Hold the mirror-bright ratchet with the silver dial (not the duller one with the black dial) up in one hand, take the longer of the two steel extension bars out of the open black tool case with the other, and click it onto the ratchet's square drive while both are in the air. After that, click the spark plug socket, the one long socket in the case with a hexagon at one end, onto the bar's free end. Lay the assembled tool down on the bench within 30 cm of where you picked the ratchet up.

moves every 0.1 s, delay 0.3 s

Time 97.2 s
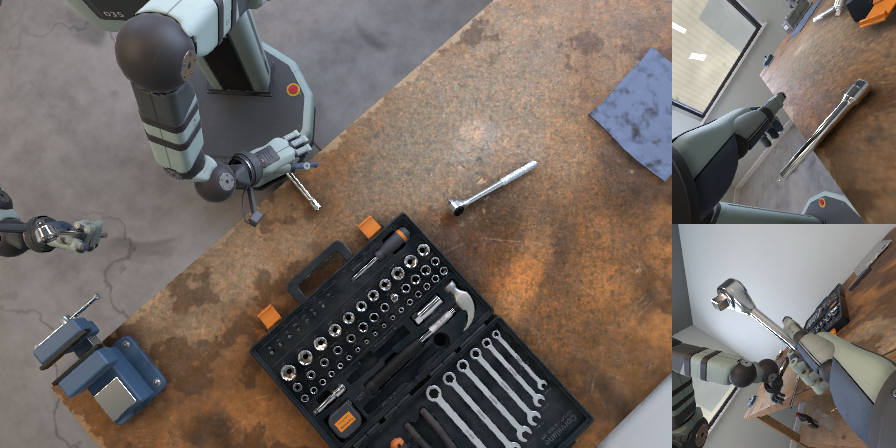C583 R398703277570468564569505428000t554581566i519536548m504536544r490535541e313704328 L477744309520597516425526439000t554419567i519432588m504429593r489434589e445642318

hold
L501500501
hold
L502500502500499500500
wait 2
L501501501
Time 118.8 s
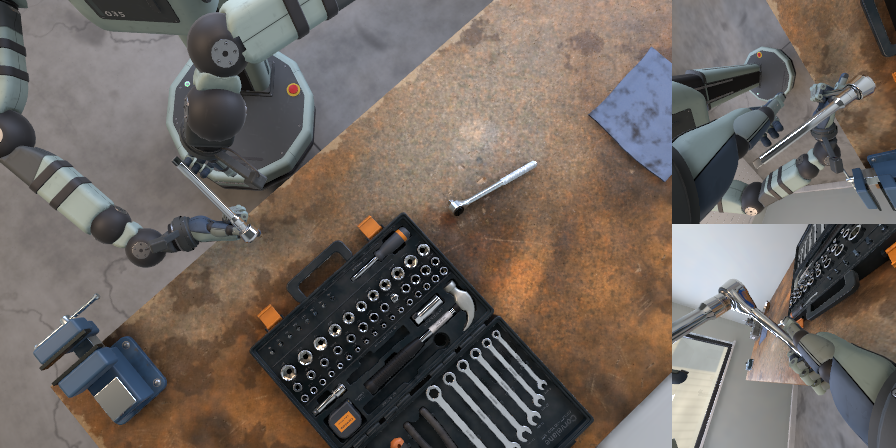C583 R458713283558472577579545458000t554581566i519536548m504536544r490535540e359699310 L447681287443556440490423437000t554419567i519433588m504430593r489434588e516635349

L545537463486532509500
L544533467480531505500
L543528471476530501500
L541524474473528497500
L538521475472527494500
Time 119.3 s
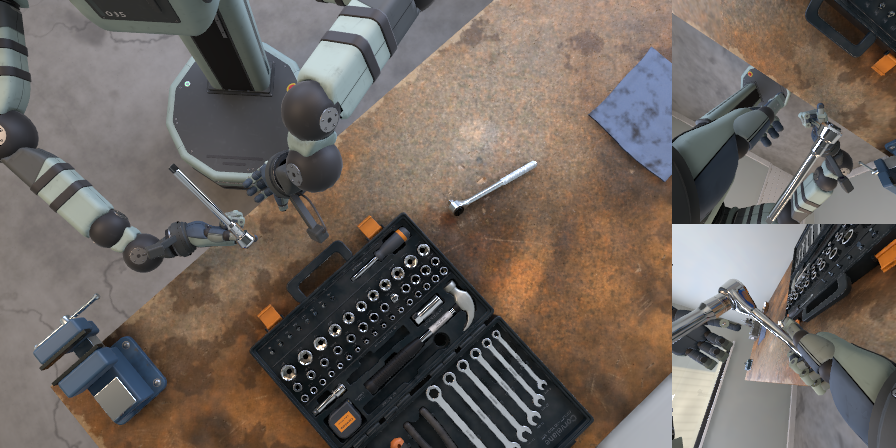C583 R458714282558471577579545458000t554581566i519536548m504536544r490535540e360699310 L467694275413539469478413455000t554419567i519433588m504430593r489434588e521645344

L536518477473526492500
L534516479474526490500
L532514481474526488500
L531513482474526486500
L529512484475526485500
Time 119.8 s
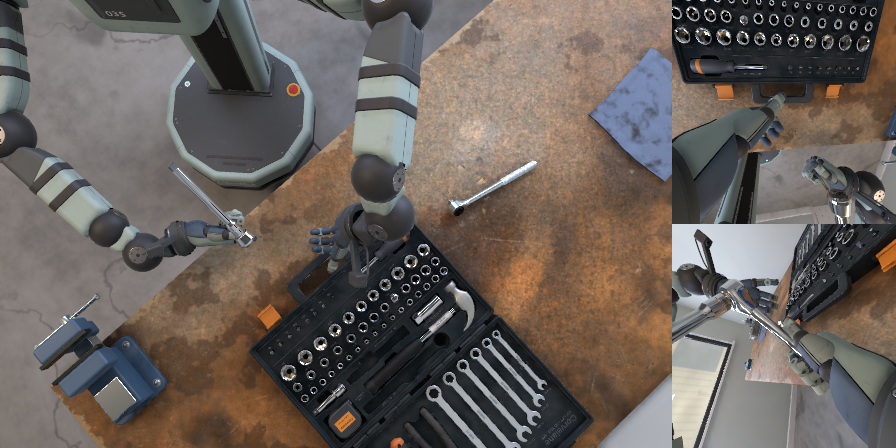C583 R457714282558472577579545458000t554581566i519536548m504536544r490535540e359699310 L489707262407537498463408513000t554419567i519433588m504430593r489434588e517647337

L529511485477527485500
L527510485478527484500
L527510486478527484500
L525509487479527483500
L524508488480527483500
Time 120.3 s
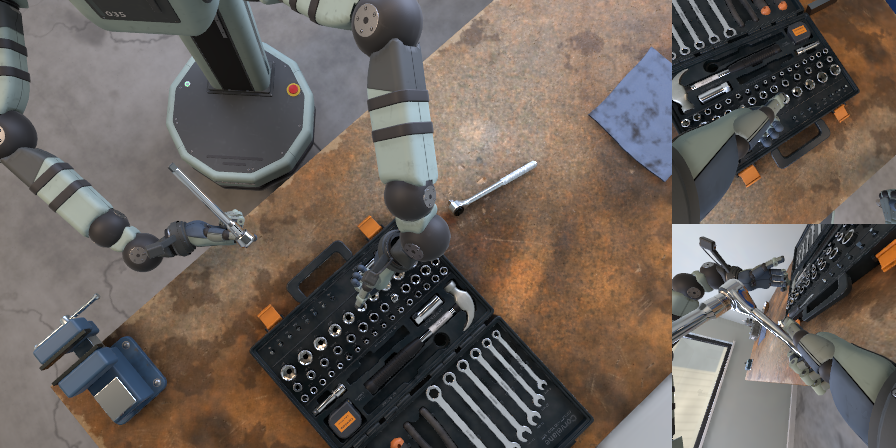C583 R457714282558472577579545458000t554581566i519536548m504536544r490535540e359699310 L506715253424562520465435568000t554419567i519433588m504430593r489434588e514650331

L523508489480527482500
L523508490481527482500
L522507491482527481500
L522507491482527480500
L520506492482526481500
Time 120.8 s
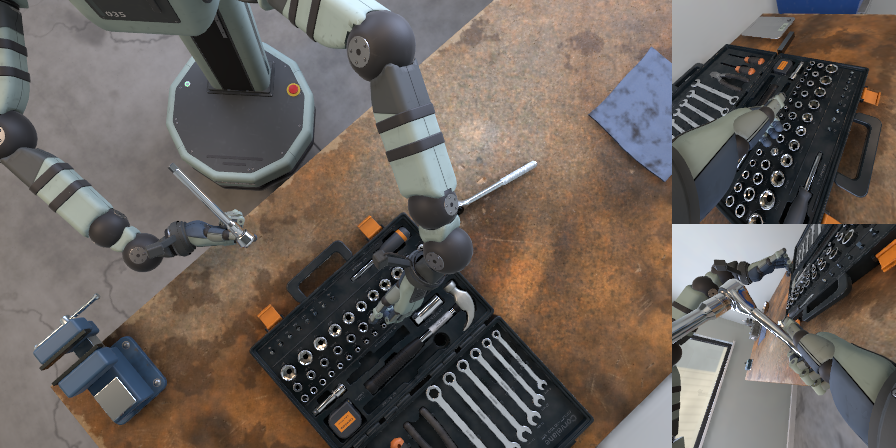C583 R457714282558472577579545458000t554581566i519536548m504536544r490535540e359699310 L521721246459588522494474596000t554419567i519433588m504430593r489434588e514656327

L519506494484525481500
L516504496485523482500
L513503497487521483500
L511503498488519484500
L511503498489518485500
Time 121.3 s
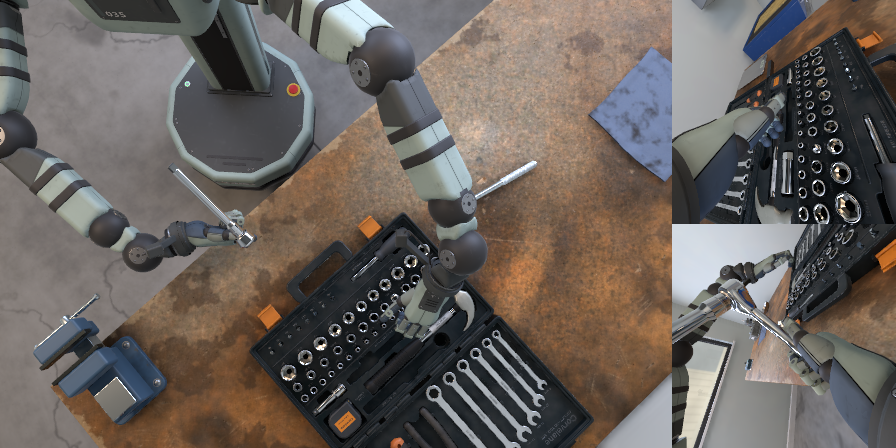C583 R457714282558472577579545458000t554581566i519536548m504536544r490535540e359699310 L534725240498600503538498593000t554419567i519433588m504430593r489434588e515662325

L510502499490517486500
L510502499490516486500
L507501500492512489500
L504500501494508493500
L501499502497505496500
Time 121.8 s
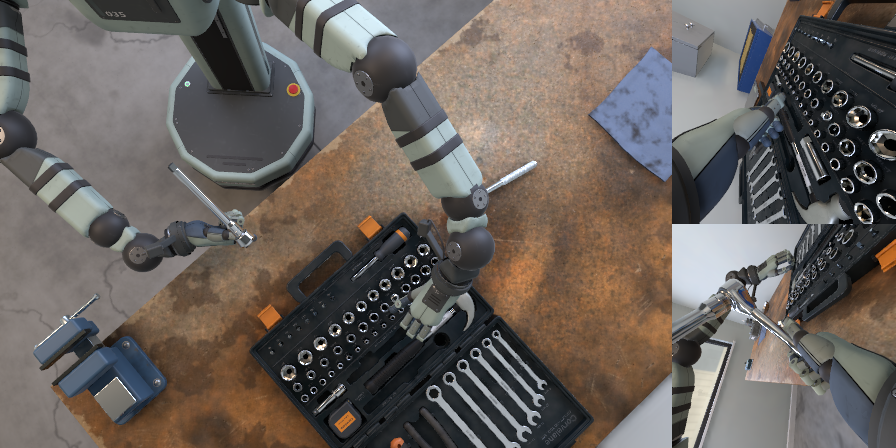C583 R457714282558472577579545458000t554581566i519536548m504536544r490535540e359699310 L541727237520596481565502576000t554419567i519433588m504430593r489434588e516666325

hold
hold
hold
hold
hold
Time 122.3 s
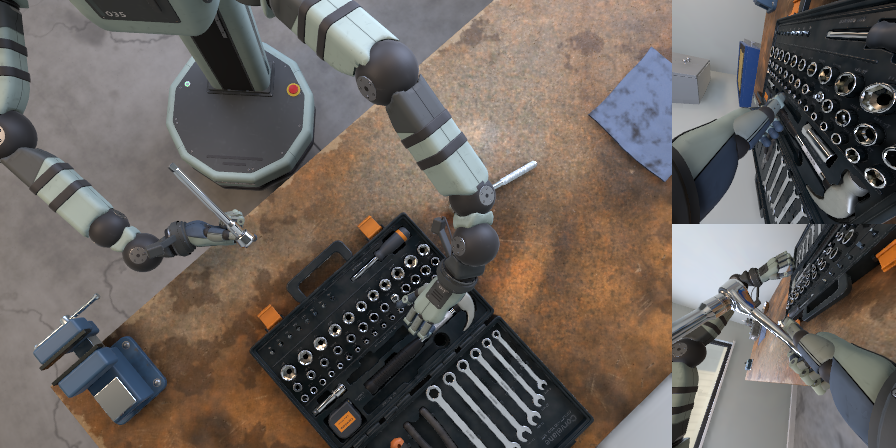C583 R457714282557472577579545458000t554581566i519536548m504536544r490535540e359699310 L544728236527591469575500566000t554419567i519433588m504430593r489434588e517669325

L496498503
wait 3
Lt501502501i500499502
Lt509515510i499496509m500507498r500503500
Lt507541526i496488515m500520490r500512496
Lt486565535i494482513m500528479r501527482
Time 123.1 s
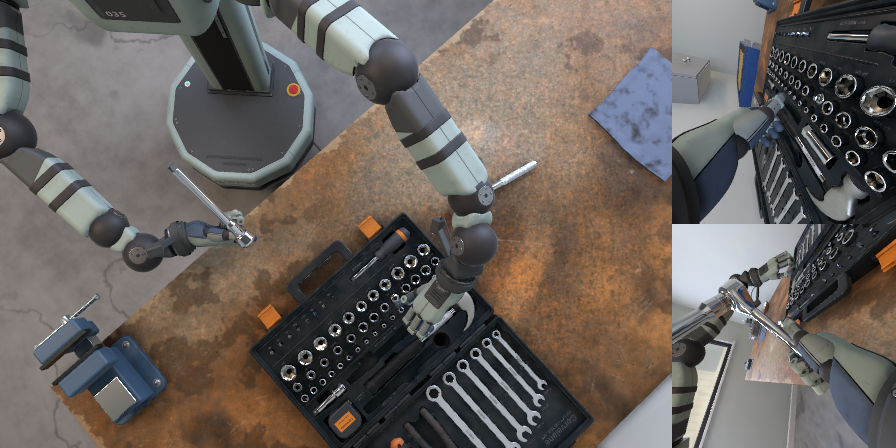C583 R457714282557472577579545458000t554581566i519536548m504536544r490535540e359699310 L543728236527591469575500566000t554420567i519432588m504430593r489434588e517668325

Lt455571527i495485506m501525475r502527472
Lt453554513m501514481r502518476
Lt471531500
Lt489514497m500502495r501501495
Lt494505498r500501496
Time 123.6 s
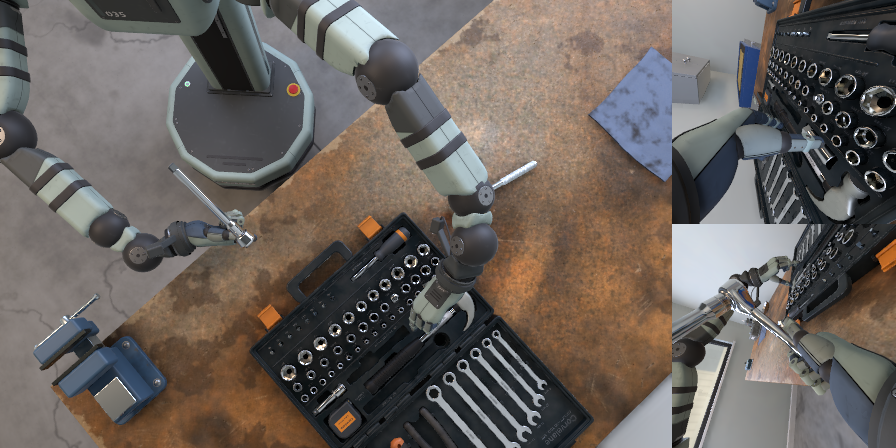C583 R457714282557472577579545458000t554581566i519536548m504536544r490535540e359699310 L543728236527591469575500566048t527497606i513411604m505462567r491464563e517668325

hold
hold
Lr500500499
hold
hold
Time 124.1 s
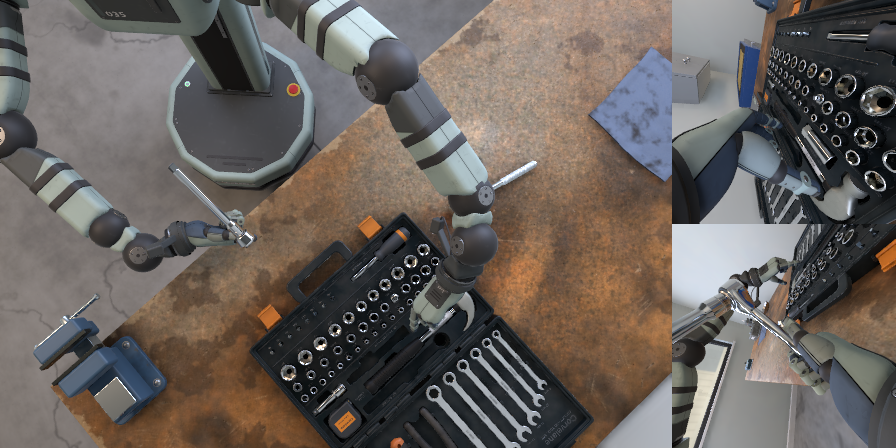C583 R457714282557472577579545458000t554581566i519536548m504536544r490535540e359699310 L543728236527591469575500566060t512510603i513411604m505464562r491466556e517668325

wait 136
L497502503t500495501i499505501
L497506504
L496510505t500496501
L496512505
L497510504
L497508504
hold
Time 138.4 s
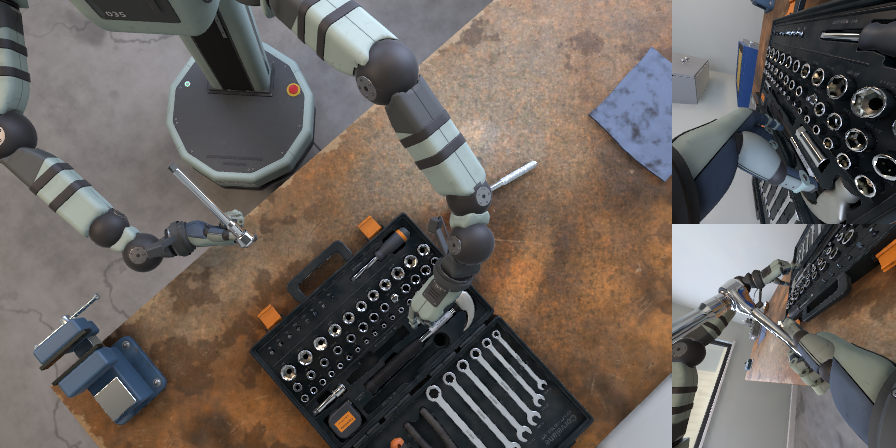C583 R457714282557472577579545458000t554581566i519536548m504536544r490535540e359699310 L543732237527591469575500566053t513506604i512416605m505464562r491466556e517669325

L498500503
hold
hold
hold
hold
hold
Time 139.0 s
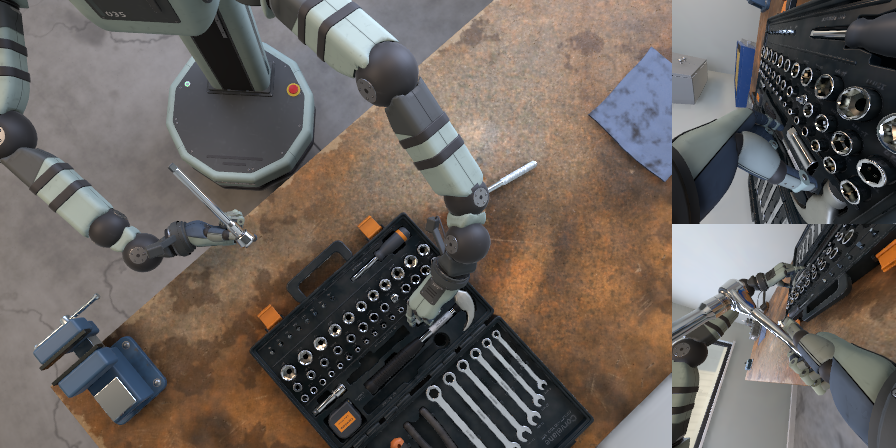C583 R457714282557472577579545458000t554581566i519536548m504536544r490535540e359699310 L543735237527591469575500566053t513505604i512416605m505464562r491466556e517670325

L497500502
L497501502
L497502501
L497502501
L497502502
hold
L498500503
L498501503
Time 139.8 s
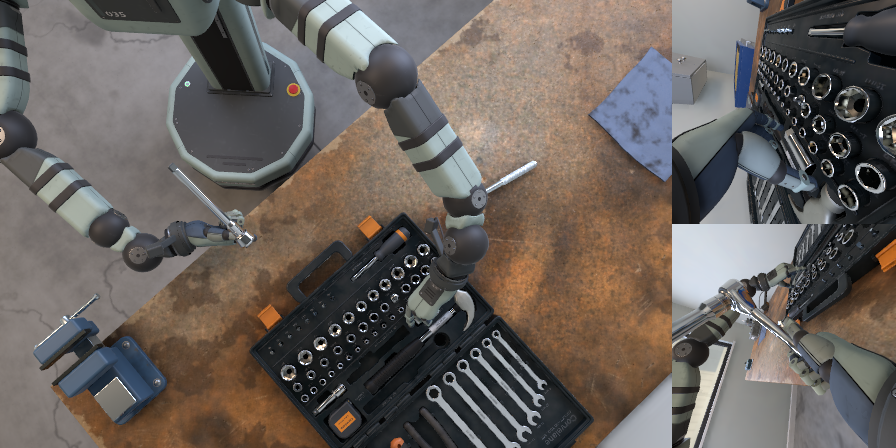C583 R457714282558472577579545458000t554581566i519536548m504536544r490535540e359699310 L542737237527591469575500566053t513505604i512416605m505464562r491466556e517671324

hold
L498500502
L498501502
hold
L498501503
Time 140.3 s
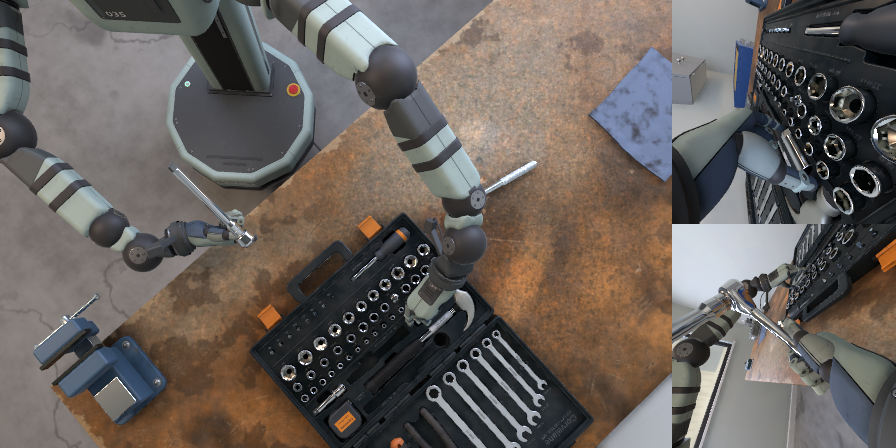C583 R457714282557472577579545458000t554581566i519536548m504536544r490535540e359699310 L542738237527591469575500566053t513505604i512416605m505464562r491466556e517672324

hold
L499499502t501499501
Li501500501
hold
Lt501499500
hold
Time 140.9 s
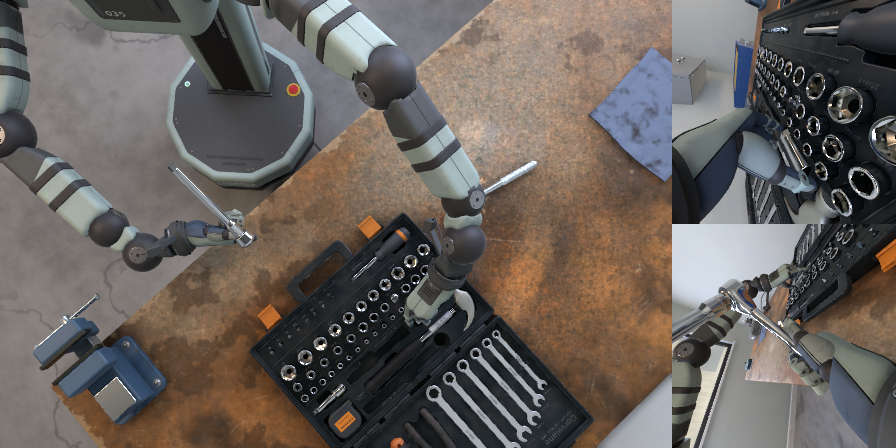C583 R457714282557472577579545458000t554581566i519536548m504536544r490535540e359699310 L542738237527591469575500566053t512506605i512416605m505464562r491466556e517672324

Li500501500
Li501500500
Lt500496500i500503500
Lt500495500i500505500
Lt500495500
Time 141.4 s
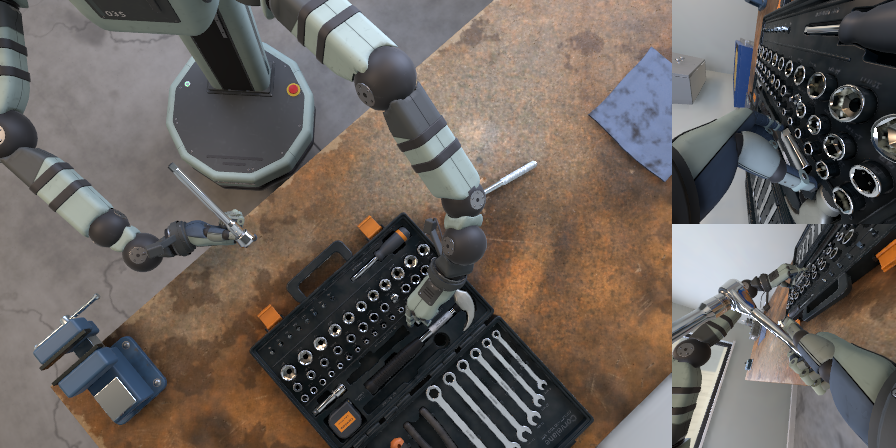C583 R457714282557472577579545458000t554581566i519536548m504536544r490535540e359699310 L542738236527591469575500566053t512505604i513416605m505464562r491466556e517672324

L498501502t500499500i500506500
Li501506500
Li501507501
Lt501499501i501507501
Li501507501
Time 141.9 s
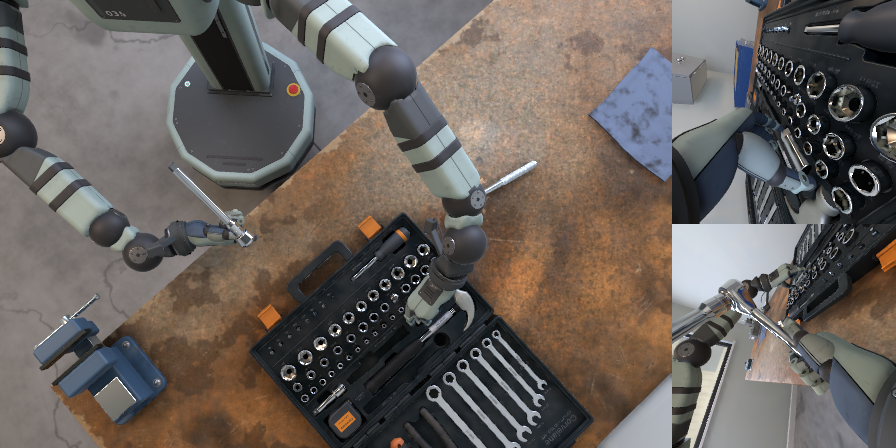C583 R457714282557472577579545458000t554581566i519536548m504536544r490535540e359699310 L542738236527591469575500566050t512505604i512421605m505464562r491466556e517673324

hold
hold
Lt501499500i501505500
hold
Li501505500
Li501506500
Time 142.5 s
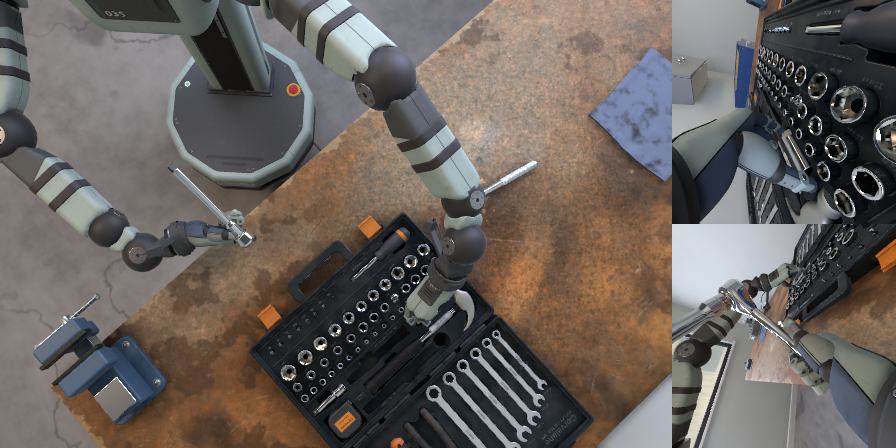C583 R457714282558472577579545458000t554581566i519536548m504536544r490535540e359699310 L542738236527591469575501566050t512506604i512424605m505464562r491466556e517673324

L499501504i501507500
hold
Li501507501
Lt501493501r500500499
Lt501487502i501511500m500500498r500500497
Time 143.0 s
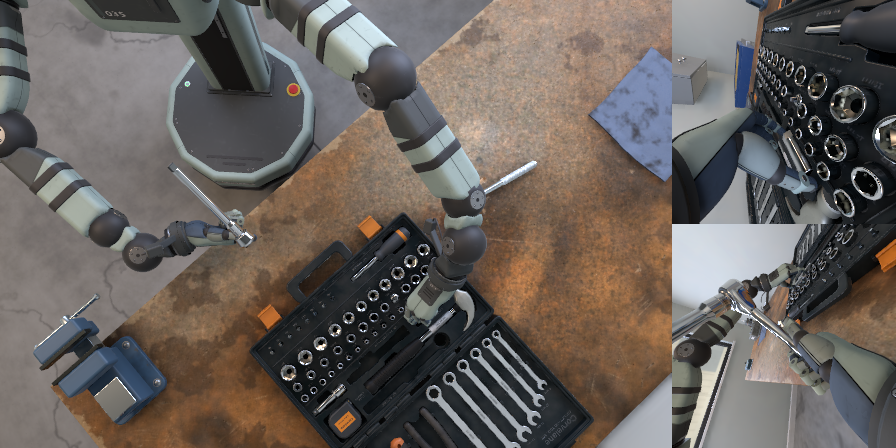C583 R457714282557472577579545458000t554581566i519536548m504536544r490535540e359699310 L542738236527591469575500566047t512506604i512428605m505464562r491466556e517672324

Lt501482502i501516499m500500497
Lr500500498
Lt502483502m500500497r500500498
Lr500500498
Lm501500497r500500498
Lr500500498
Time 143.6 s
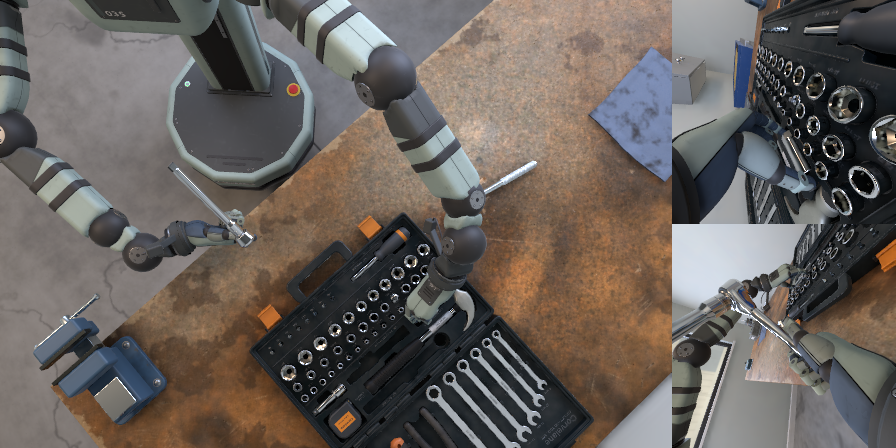C583 R457714282557472577579545458000t554581566i519536548m504536544r490535540e359699310 L542738237527591469575500566046t511505604i512428605m505464558r491466552e517672324

Lm500500497r500500498
Lr500499498
Lm500500498r500499498
Lm500499498r500499498
hold
Lr500499499
Lr500499499
hold
Lt501483502
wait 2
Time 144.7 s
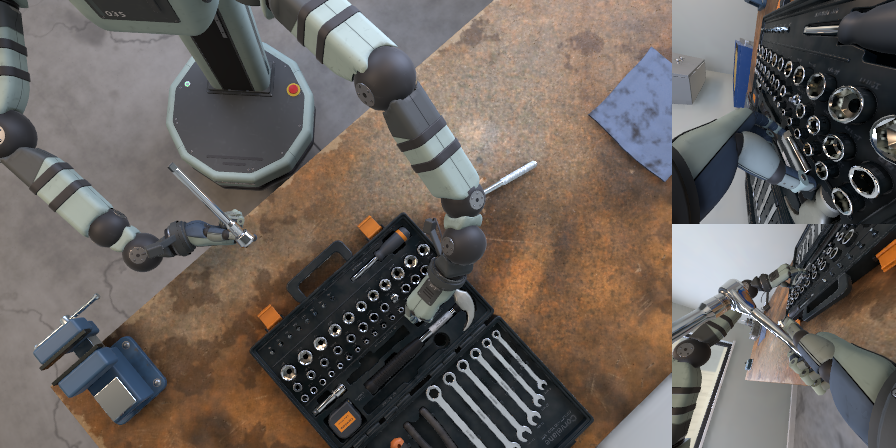C583 R457714282557472577579545458000t554581566i519536548m504536544r490535540e359699310 L542738237527591469575500566046t511504604i512428605m505463553r491464547e517672324

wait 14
L499500502
hold
hold
hold
hold
Li502516498
hold
hold
Li501515499
hold
hold
hold
hold
hold
L499499502500500500500
L499498502
L499497502t500484501
L498496503
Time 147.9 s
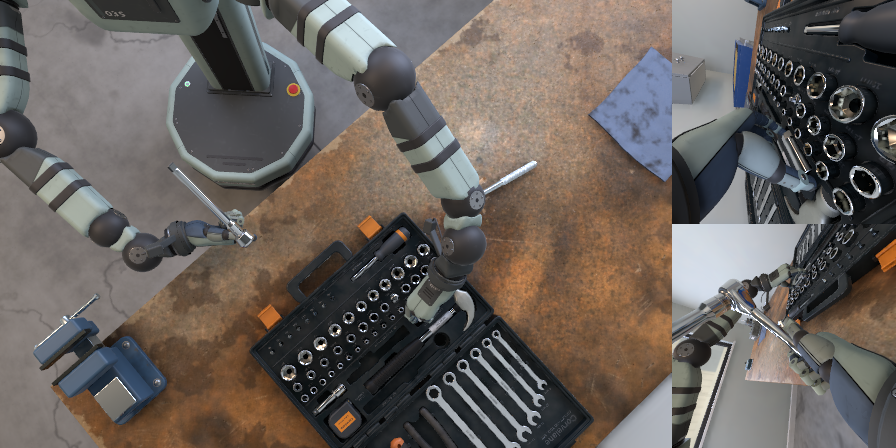C583 R457714282557472577579545458000t554581566i519536548m504536544r490535540e360699310 L542738236527591470575500566046t512505605i512429605m505463553r491464547e517672324

L498494503
L499493503499500500500t501487501
L499491503
L498490503
L497491503
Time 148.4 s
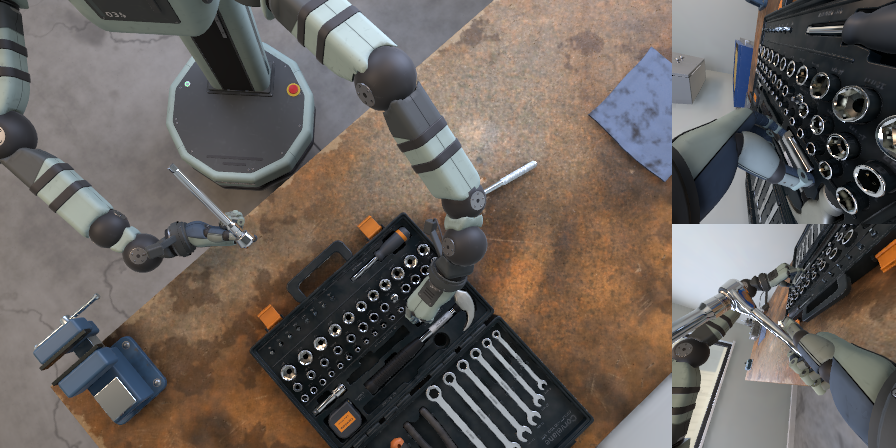C583 R457714282558471577579545458000t554581566i519536548m504536544r490535540e359699310 L542737236527591470575500566042t512501605i512429605m505463553r491464547e517671324

hold
hold
hold
R499498505503499503500 L498490503
R500498509508499506500 L496482503500502500500
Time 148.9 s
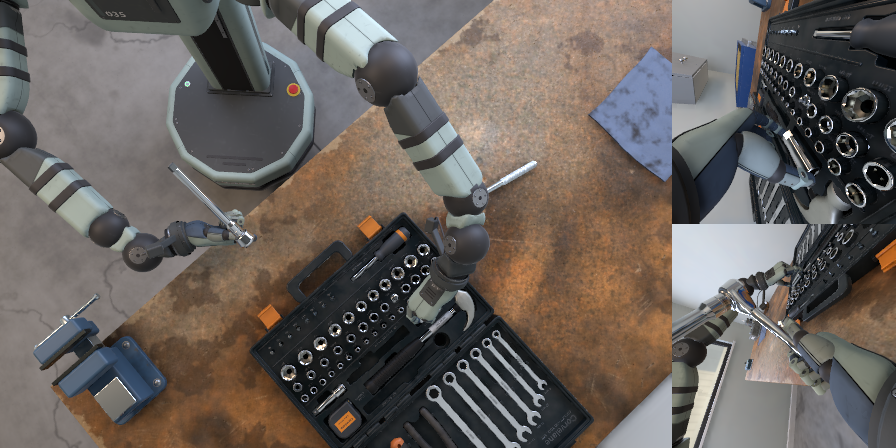C583 R457714282557472577579545458000t554581566i519536548m504536544r490535540e359699310 L542734236527591469575500566042t513501605i512429605m505463553r491464547e517669325

R500498514514498509500 L486476506501507500500
R500498518519496513500 L475476510502514500500
R501498522523495516500 L462483514502522499500
R501498525527495519500 L454492516503527499500
R501499526528496520500 L450497517504529499500
